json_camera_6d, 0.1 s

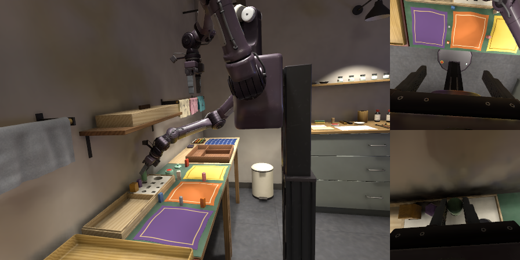R -292 234 1254, -56 77 30, 26 -18 95, 29. L 1 -173 979, 8 98 16, 27 -18 95, 110. Base. Camera 519, -7 -98 -17
{"right": {"position": [-0.292, 0.234, 1.254], "rotation": [-0.784, -0.612, 0.101, 0.264, -0.182, 0.947], "gripper": 0.029}, "left": {"position": [0.001, -0.173, 0.979], "rotation": [-0.960, 0.027, 0.280, 0.271, -0.179, 0.946], "gripper": 0.110}, "base": [0.000, 0.000, 0.000]}

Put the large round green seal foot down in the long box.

{"right": {"position": [-0.294, 0.243, 1.253], "rotation": [-0.782, -0.615, 0.101, 0.264, -0.180, 0.948], "gripper": 0.000}, "left": {"position": [0.001, -0.174, 0.979], "rotation": [-0.960, 0.026, 0.280, 0.271, -0.179, 0.946], "gripper": 0.110}, "base": [0.000, 0.000, 0.000]}
